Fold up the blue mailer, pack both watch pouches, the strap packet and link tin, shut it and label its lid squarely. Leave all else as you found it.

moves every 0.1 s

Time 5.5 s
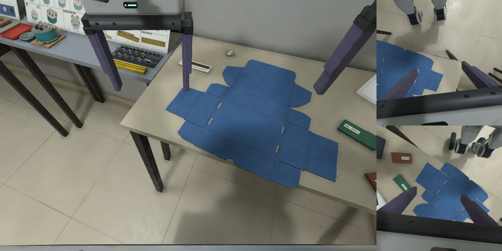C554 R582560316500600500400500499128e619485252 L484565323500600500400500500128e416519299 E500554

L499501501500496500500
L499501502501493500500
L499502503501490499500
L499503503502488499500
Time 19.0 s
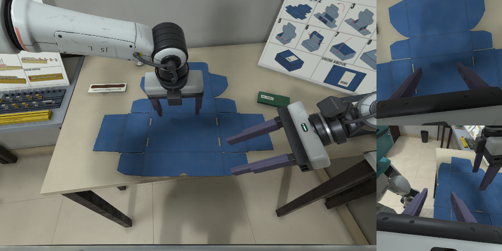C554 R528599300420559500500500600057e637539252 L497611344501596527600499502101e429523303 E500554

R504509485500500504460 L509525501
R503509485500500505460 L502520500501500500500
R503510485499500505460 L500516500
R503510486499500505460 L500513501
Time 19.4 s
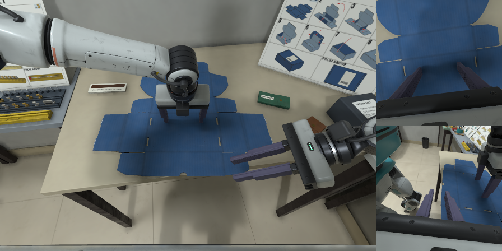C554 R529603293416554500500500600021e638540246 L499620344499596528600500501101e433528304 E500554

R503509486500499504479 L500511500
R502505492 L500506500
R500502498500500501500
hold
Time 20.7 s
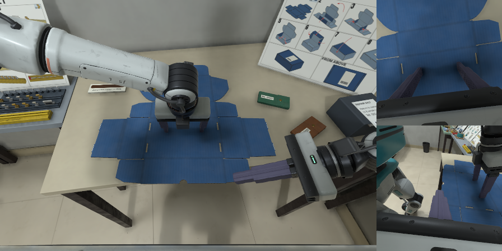C554 R530606290413550499499500600000e639541244 L499622335500596529600500501101e431528304 E500554

L499506483
hold
hold
hold
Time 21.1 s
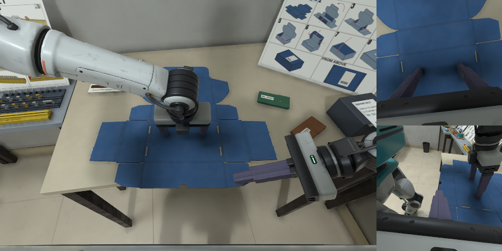C554 R530606290413550499499500600000e639541244 L499622332500596529600500501101e431527304 E500554

R491504500 L499486497e499489499
R483509501 L497469500498500499497e490478496
R480512501 L489465516499498495500
R482513500 L479474528498495492500
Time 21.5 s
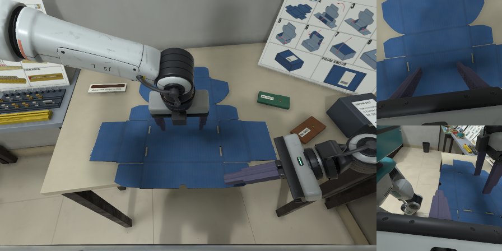C554 R524609290413550499499500600000e637544249 L497612334502596528600497502101e426521302 E500554

R487513501 L473480537498493489500
R493514501 L471485539499493488500
R498515500 L471488540499493488500
R500514500 L471488541499493488500
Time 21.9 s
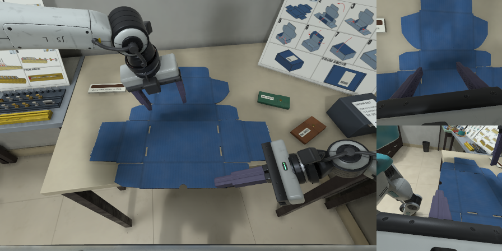C554 R520615290413550499499500600000e635548254 L485604351516595526597480513098e410523297 E500554

R500508500 L470488541498493488500
L470487541498493488500
L471488541499493488497
L471489541499493488497
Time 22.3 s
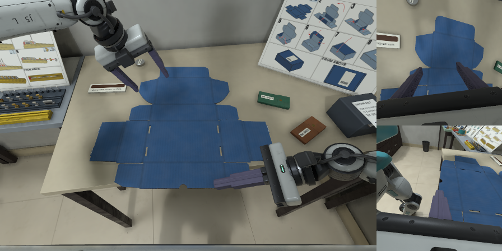C554 R520617290413550499499500600000e635549254 L472599369531591526590463524098e403529294 E500554

L471493541499493489500
L475501538500494490500
L485517527500496494497
L494529515
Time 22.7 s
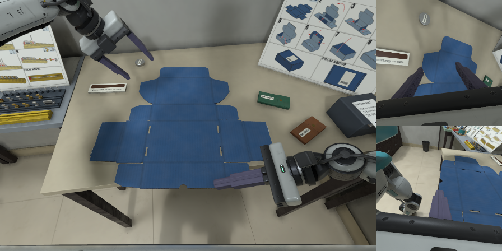C554 R520617290413550499499500600000e635549254 L461600385542586527581450532095e407536296 E500554

L499522507
hold
R500500500 L500500501501500500500
L500500500
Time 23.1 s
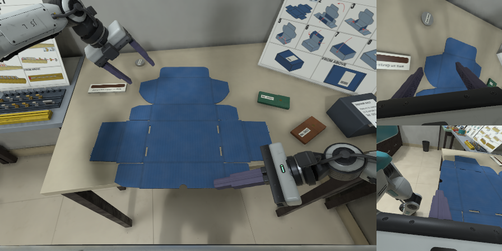C554 R520617290413550499499500600000e635549254 L461605387542586527581450532095e409539297 E500554

hold
hold
R500503500
R500506500
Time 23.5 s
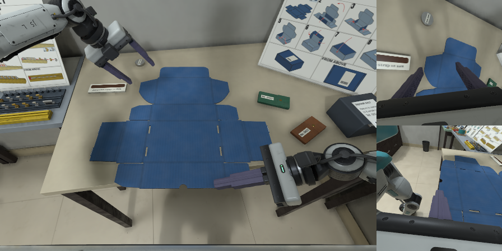C554 R520618290413550499499500600000e635549254 L461605386542586528581450532095e409539297 E500554

R500506500
R500506500
R500507501
R500507501499500500500
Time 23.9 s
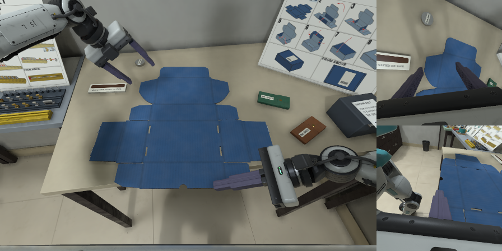C554 R520620290413550499499500600000e634551255 L461605386542586528581450532095e409539297 E500554

R500507500
R500507500e498501504
R500506499
hold
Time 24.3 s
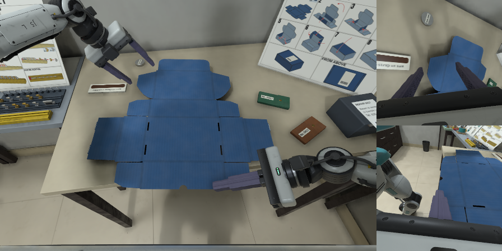C554 R520622290413550499499500600000e633551256 L461606386542586528581450532095e409539297 E500554

hold
R500502499
hold
hold
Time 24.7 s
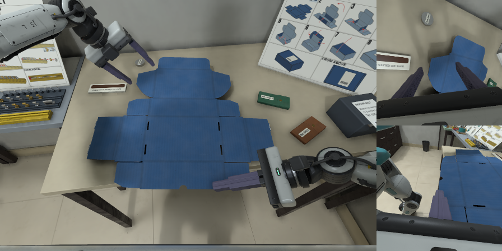C554 R520623290413550499499500600000e633551256 L461606386542586528581450532095e409539297 E500554

L501506500501499498500
L502515500502499496500
L502519500503498494500
L503516501504498492500
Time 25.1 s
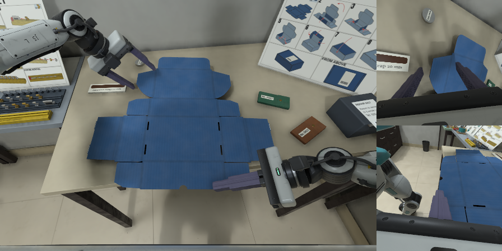C554 R520623290413550499499500600000e633551256 L462612386548582531576444532095e407543295 E500554

L505508500505497489500
L506499499507496487500
L507495498508497486500
L507494498508498485500
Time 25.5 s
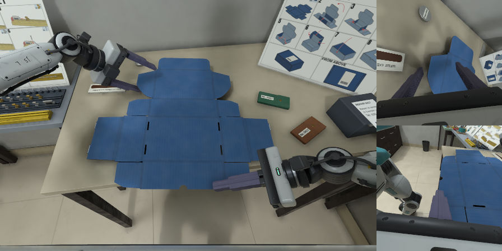C554 R520622290413550499499500600000e634551256 L465611386561567542562427528095e399550289 E500554

L506494498508498485500
L506494498507499485500
L507494498507500485500
L508494498508500485500
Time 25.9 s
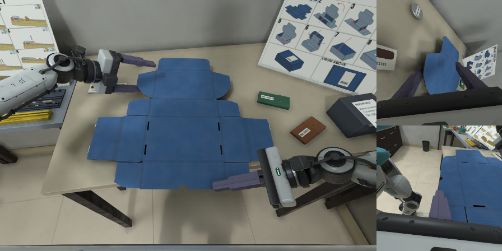C554 R520622290413550499499500600000e633551256 L467609385573547549543412520095e395560283 E500554

L511494497508500485500
R500502499500499500514 L514493497508500485500
R500496499500500500510 L515493497508501485500
R499487499499500499530 L516493497508501486500
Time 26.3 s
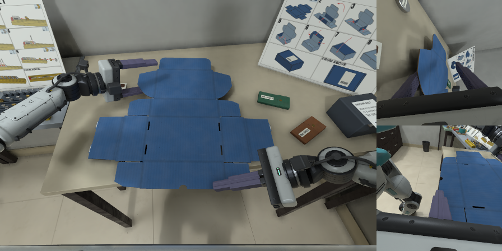C554 R520621290413550499499500600000e634551255 L473606384582523553522403508095e398572277 E500554

R499483506500500499500 L511495498506500490500
R500485516500500500540 L504498499
R500491529500500500533 L501499500501500499500
R499497540500500500517
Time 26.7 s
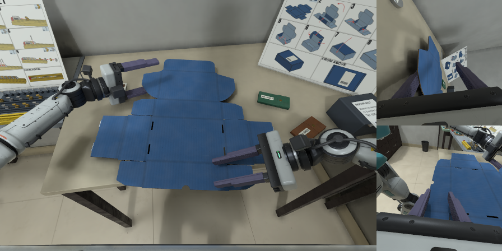C554 R520616299413550499499500600056e633549258 L475605383583515554516401504095e402578276 E500554

R499501546
R499502546e484506526
R500506536
R500511521 L500500499
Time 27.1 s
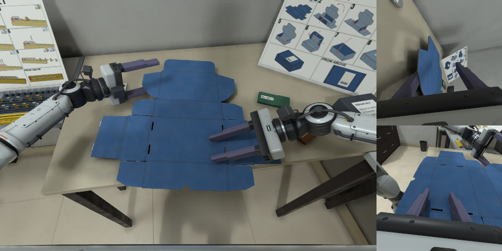C554 R520618317413550498498501600056e627552268 L475605383583516554516401504095e402578276 E500554

R500515509 L504496492504504499500
R500515503 L508490483509509499500
R501514499 L509487479512512499500
L508488479512513500500
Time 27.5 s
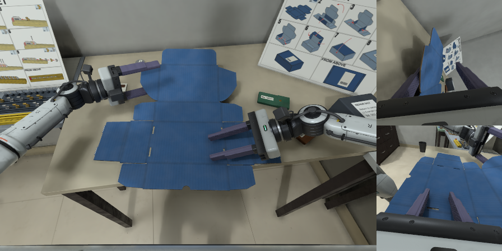C554 R519620319412548499499500600056e625556270 L478601377589508544515402488096e403579275 E500554

L506490480511514502500
L504490481510515503496
L502490482510514503500
L502491483510514503492
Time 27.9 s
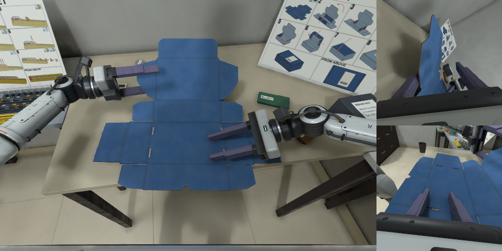C554 R519620319412548499499500600056e625556270 L479597368596507526515406468095e404577278 E500554

L501494483510514504500
L501496483510514505494
L501498483510513505500
L501499484510513505493
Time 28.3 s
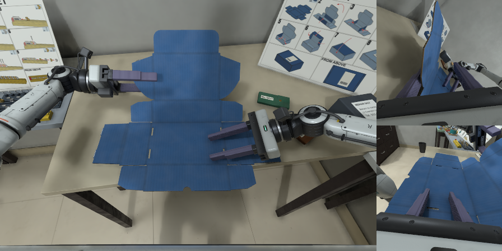C554 R519620319412548499499500600056e625556270 L479595361599511507513414450077e406573282 E500554

L501500484511513505500
L501501484511513506493
L500502483511512506500
L499503483512511506495
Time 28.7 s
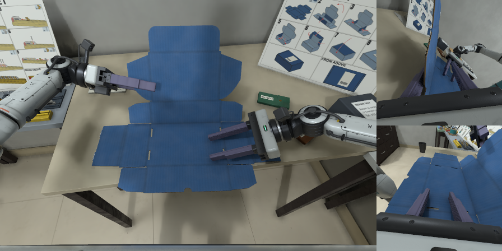C554 R519620319412548499499500600056e625556270 L479595354598520492510426433066e407570286 E500554

L499503483513510506500
L500503483513509506496
L500503482514509506500
L500503482515508505500
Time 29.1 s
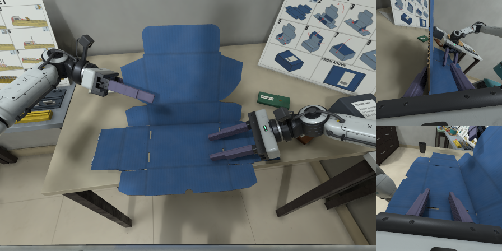C554 R519620319412548499499500600056e625556270 L479596346593532485506444418063e402568284 E500554

L499504481515507504500
L499504481515506504500
L500506481516504502500
L500507481517502500500
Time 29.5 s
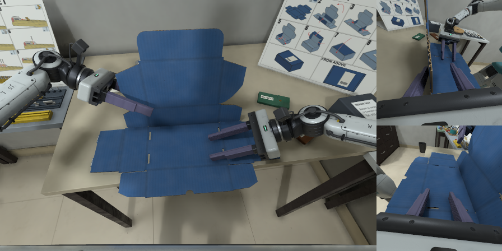C554 R519620319412548499499500600056e625556270 L478598338591540488502467406063e394569277 E500554

L499508480517501500500e477502474
L499509480516501500500
L500512481516501500500
L500514482517501500500
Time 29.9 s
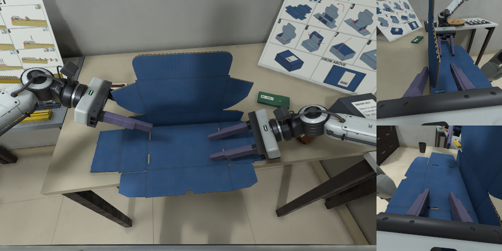C554 R519620319412548499499500600056e625556270 L478601330591542498501493400063e385570265 E500554

L500516481517500500500
L500517482516500500491
L499513498509500502500
L498506520499499504480
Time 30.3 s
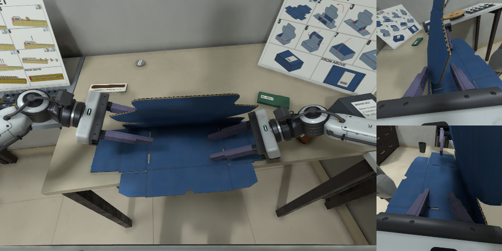C554 R519620319412548499499500600056e625556270 L478606327590542506501513401062e381571256 E500554

L499505530494500504500
L498512530492500505470
L499518526492499505500
L500520523494499504486
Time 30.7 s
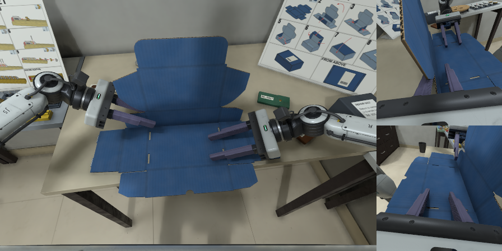C554 R519620319412548499499500600056e625556270 L478610339587548502501502400023e389572267 E500554

L502521518495500502500
L503522514497499501500
L503519512499499501500
L501514511
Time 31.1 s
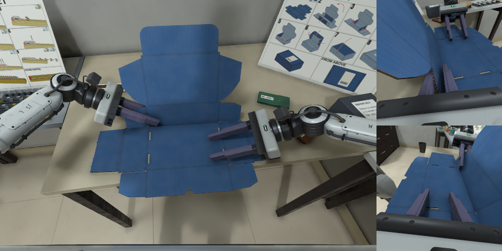C554 R519620319412548499499500600056e625556270 L479618344587549499500498400021e396574274 E500554

L500509509500499501497
L499509508500498501490
L499508506501498501490
L498508506502498502492
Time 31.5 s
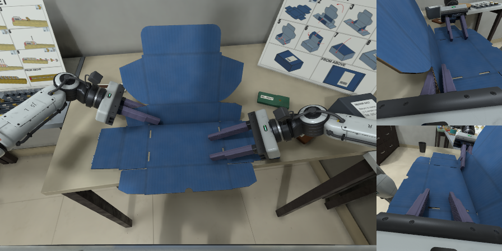C554 R519620319412548499499500600056e625556271 L479618345588548497499496400010e398575276 E500554

L498508506502498502493
hold
hold
hold
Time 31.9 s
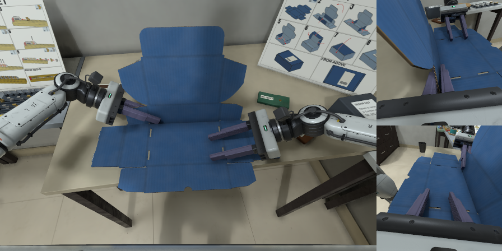C554 R519620319412548499499500600056e625556270 L479619345587548497499497400009e398575276 E500554

L498507506502497502495
L498507506502498502495
L497507506501498502495
hold
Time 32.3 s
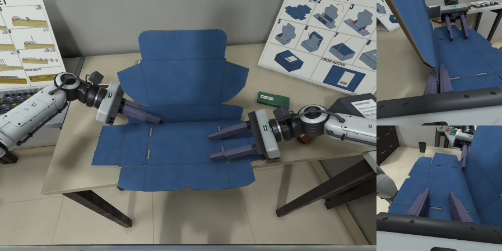C554 R519620319412548499499500600056e625556271 L479619345587549498499496400005e398575276 E500554

hold
hold
L497509506
L497510506
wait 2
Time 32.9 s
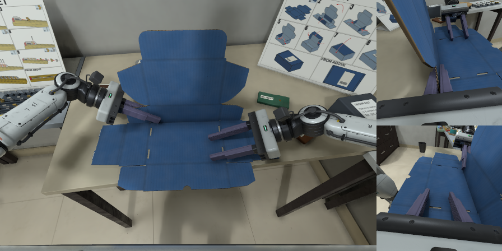C554 R519620319412548499499500600056e625556271 L479619345587549498499496400005e398575276 E500554

R502496494499500497504
R502483488500500495508
R499481488503501491500
R498490487504502486512
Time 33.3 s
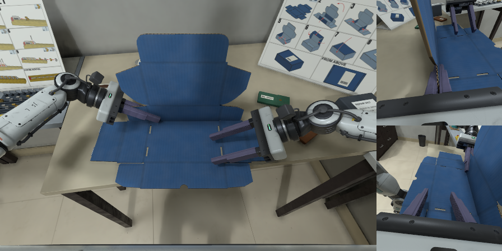C554 R519615314418557502500497600068e628549268 L479620346587550499500497400003e398575276 E500554

R497497489505502483500e499463512
R497500490505502483504e493460518
R498501490505502483500e489465518
R498501490505502483504e487473518
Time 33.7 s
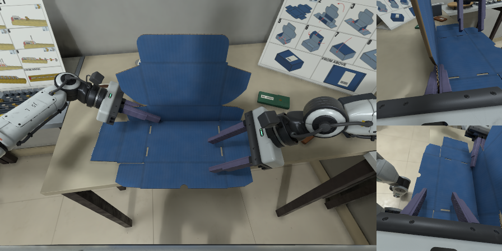C554 R518614309435575510501489599076e626533274 L479620346587550499500497400003e398575276 E500554

R498502490505503483500e485480519
R498502491505503483504e481487521
R498501492505503484500e476490523
R498501492505503484504
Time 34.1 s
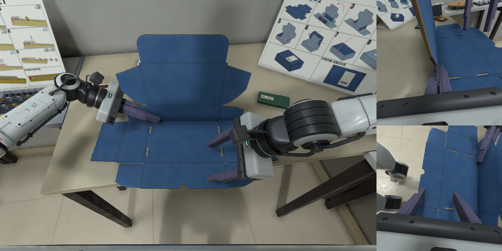C554 R517614304456588519501480598084e617526283 L479620346587550499500497400003e398575276 E500554

R497501491505503483500
R497501490505503483504
R497501490505503483500
R498501491505503483500
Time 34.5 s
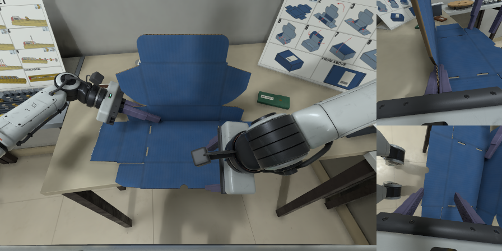C554 R516614300481594528500472596088e600523296 L479620346587550499500497400003e398575276 E500554

R498501491505502484500
R498501491505502485500
R498501494503501490500
hold
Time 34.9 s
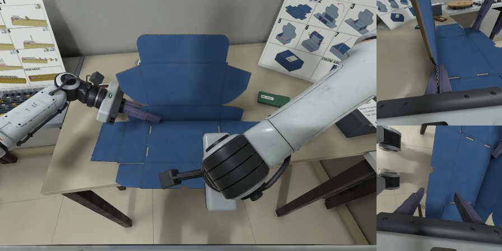C554 R515615296499594534496466594088e579521303 L479620346587550499500497400003e399575276 E500554

hold
R501500501500500500500
hold
R499502501
R498512502500501500500
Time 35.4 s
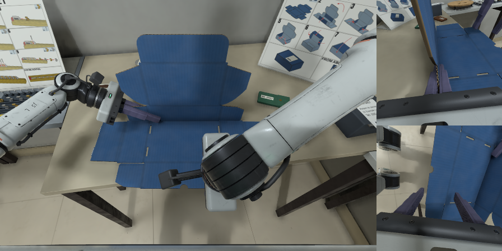C554 R515615297499594534496466594088e578521303 L479620346587550499500497400003e398575276 E500554

R496521504500502500500
R495522507500503500500e492513504
R496519509e493510502
R498512511e500504501
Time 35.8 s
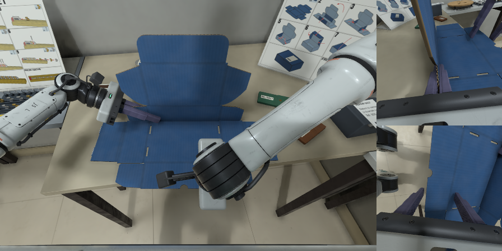C554 R514623299500594534499466594088e575527305 L479620346587550499500497400003e398575276 E500554

R500503513
R500494510
R499487507 L499505500
R499482508
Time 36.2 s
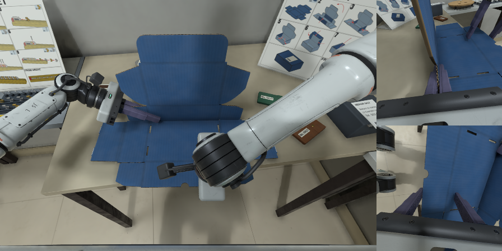C554 R514622303500594533499467594089e577525304 L479620346587550500501498400003e398575275 E500554

R499480510
R499480515501501501500
R500482519 L500505497500501500490
R500483524499501500500
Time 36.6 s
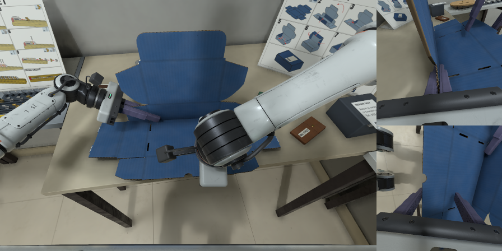C554 R514614307499594533499467594089e580520303 L478620347587550502503498400004e398575275 E500554

R499486526496501500492
R499489527491501500500
R499493530488501500476 L502505492
R498499534487501501500
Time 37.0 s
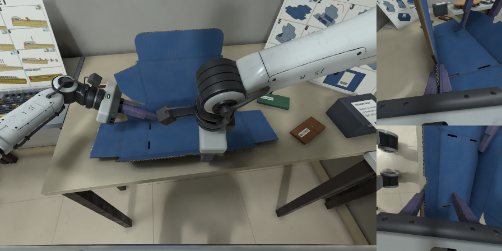C554 R514609317500598520499480598068e584518301 L478620348587549505506499400004e397575274 E500554

R499508529486501501500
R501515526489501500500
R501520524493501500500
R500522519496501500500
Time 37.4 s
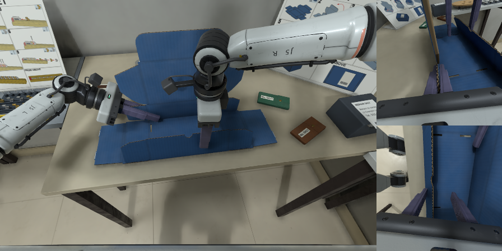C554 R514615327500600500499500600068e582526303 L478620348587549504505499400005e397575274 E500554

R500520514
R501514507
R501512505
hold
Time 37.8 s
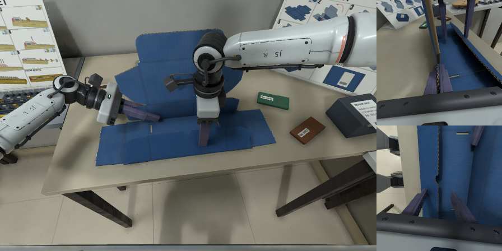C554 R513618330499600497499503600069e580529304 L478620348587549504505499400005e398575275 E500554

hold
hold
hold
hold
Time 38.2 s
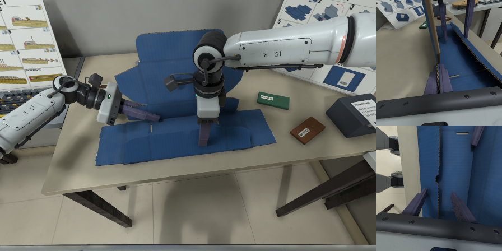C554 R513618330499600497499503600069e580529304 L478620348587549504505499400005e398575275 E500554

hold
hold
hold
hold
